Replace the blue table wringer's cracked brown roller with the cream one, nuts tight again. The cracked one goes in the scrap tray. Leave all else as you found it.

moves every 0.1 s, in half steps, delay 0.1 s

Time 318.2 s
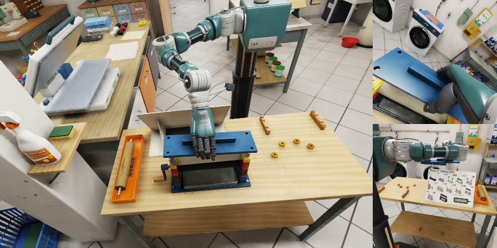C544 R508632357504600498503498400084t515501624i521603625m504595626r488598622l472601604e472587458

hold
R502502510499500496500
R504508518497500495500t501549492i499473504r500491501l499498501
R503508516
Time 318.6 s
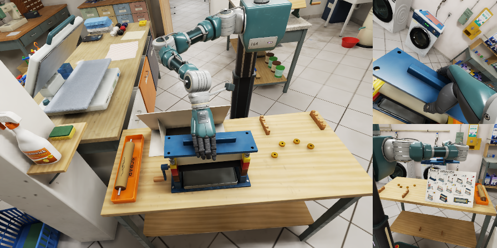C544 R509633357505600498503498400084t515501624i522603625m504595626r488598622l472601604e472588459

R504498509
R503494504500500500500
hold
R502494502
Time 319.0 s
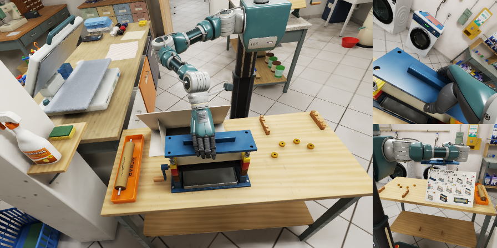C544 R509634359506600497503497400084t515501624i521603625m504595626r487598622l472601604e471588461

R502494508
R502496518
R501500526500500500500
R501502526
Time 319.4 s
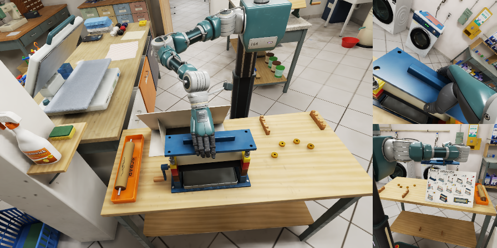C544 R509634361506600497503497400084t515501624i521603625m504595626r487598622l472601604e470588462

R502504518
R502508508
R505506503
Rr501491501l501499501
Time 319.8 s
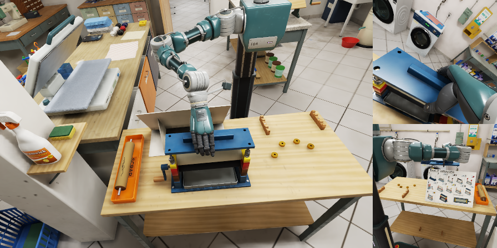C544 R508636363506600497503497400084t515501624i521603625m504595626r487598622l472601604e469589464

R503496504
Rt502549492i499474504l501497502
Rl500494503
hold
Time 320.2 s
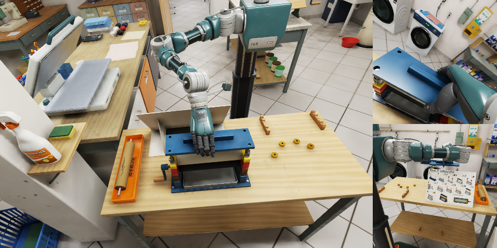C544 R508637363506600497503497400084t515501624i521603625m504595626r488598622l472600604e469589464

R503498504
R503502504500500502500
R503506504
R504506501
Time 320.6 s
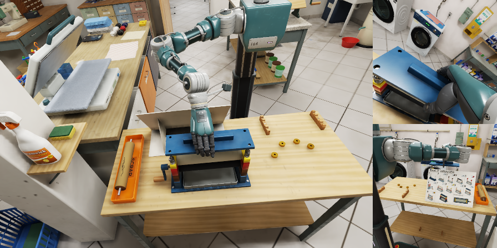C544 R508638363506600497503497400084t516501624i521603625m504595626r488598622l472599605e469589464

R502504502
hold
hold
R503494504
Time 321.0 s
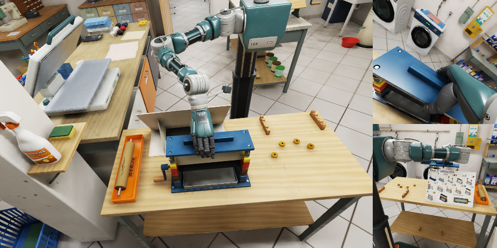C544 R508639363506600498504497400084t516501624i521603625m504595626r488598622l472599605e469590464

Rt500548492i499475504
R503498504498502502500
R502504502499500504500
R502512502
R502516502
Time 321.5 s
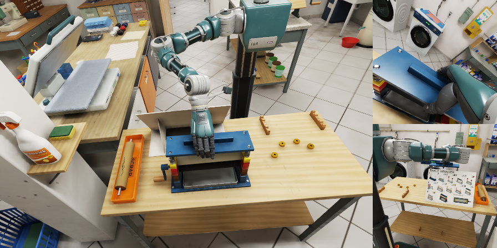C544 R508640363504600497504497400084t515500624i521603625m504595626r488597622l472599605e469590464

R501516504500500498500t500547493i500476504m500489499
R501514504501500496500t500546494i500477504m500490500r500492501
R501510504499500496500t499545494
Rr500493501
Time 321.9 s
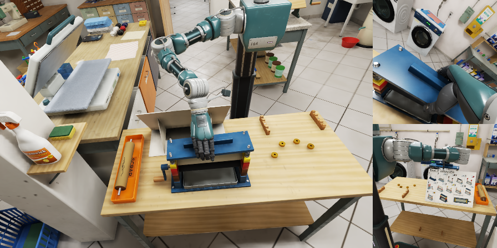C544 R508643363507600497504497400084t516500624i521603625m504595626r488597622l472598606e469591464

hold
Rt499542495i500478504
Rt498541496i500479504m500491500r501494500
Rt498540496i501480504l501497501
R503502504t498539496
R503498504t498543495i500478504r501493501l500496502
R503496504500500500500t498545494i500477504m500490499r500492501l500498501
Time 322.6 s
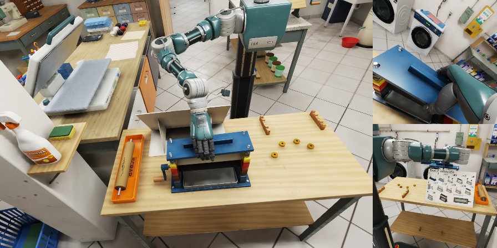C544 R508643363507600497504497400084t515500624i521603625m504595626r488597622l473598605e469591464

hold
R503502504r500493501l500497502
R503506504498498502500t498543495i500478504
R503508504499498506500t498541496i500479504m501491500l500497501
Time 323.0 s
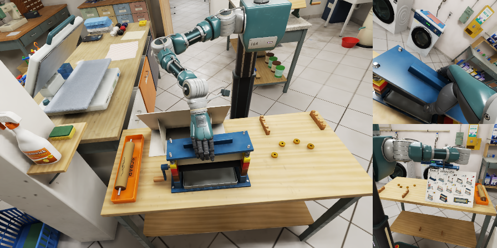C544 R508643363508600497503496400084t515500624i521603625m504595626r487598622l472599605e469591465

R504502501498500509500t498540496i501480504r501494501l500499500
R504498501499500506500t499543495i501479504l500501500
Rt499546494i500477504m500490499l500499501
Rt500547493i500476504m500489499l500502499
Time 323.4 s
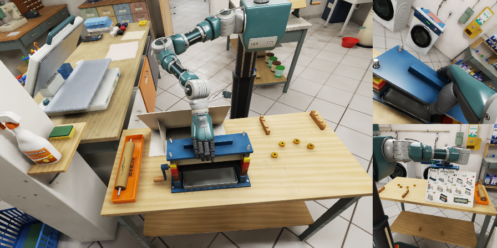C544 R508645363504600497504496400084t514500624i521604625m504595626r488598623l472600605e469592464

Rl500499501
Rt500545494i500477504l500496502
R502500502t499523500i500489503m500495500r500497500l500498501
Rt500501500i500500501m500500501r500501500l500501500
Rt500499500i500501500m500501500l500502499
Rt500499500m500501500r500502500l500502499
Rt500499500i500501500m500502500r500502500l500502499
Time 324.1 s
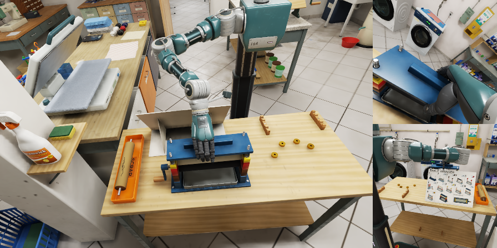C544 R508645363504600497504497400089t515497624i521607624m504597626r488599622l472601604e469592464

Rt500499500m500503500r500503500l500502499
Rt500490498m500508499r500505500l500503498
Rt500488497i500499500
Rt500492499m500505500r500503499
Rt500499501i501499501m500502500
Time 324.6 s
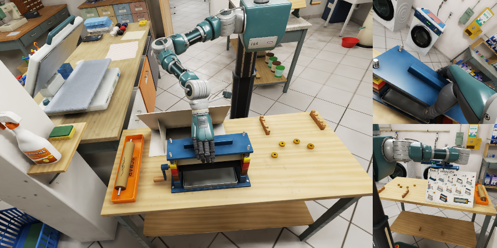C544 R508645363504600496504496400096t515490623i521607624m504603626r488604623l472603603e469592464

Rr500501499
Rt500503501r500501500
R503488504
R503470504
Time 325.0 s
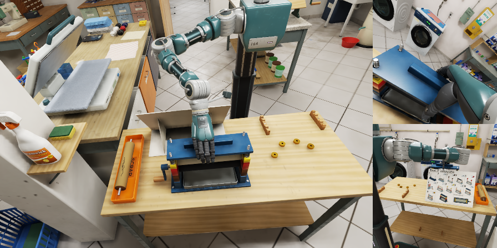C544 R508645363504600496504496400096t515486622i522606624m504606626r488606621l473602603e469592464

R502450502e498482500
R502440502i499500500e498478500
R502450502e500484498
Re501492496
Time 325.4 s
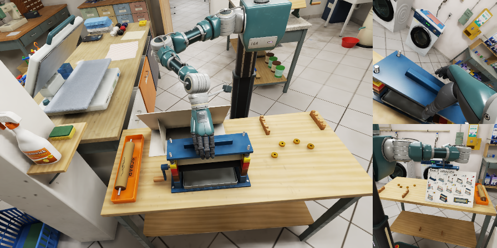C544 R508637363504600496504496400096t515488623i522606624m504606626r488607622l473602603e469589464

R502492502
hold
hold
hold
